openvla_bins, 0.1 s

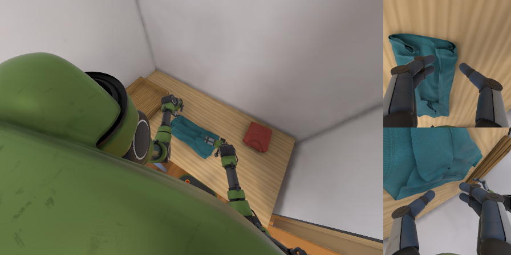R 126 81 928, -54 -28 79, -78 -17 -60, 46, tips 0 -32 145, 12 31 147, -12 31 147. L -103 -116 1043, 0 45 89, 57 -73 37, 46, tips 0 32 145, 12 -31 147, -12 -31 147. Base. Camera 960, 0 -45 -89

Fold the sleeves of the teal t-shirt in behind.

133 125 130 123 137 98 94 128 128 128 128 128 128 128 128 128 128 128 128 128 128 128 94 128 128 128 128 128 128 128 128 128 128 128 128
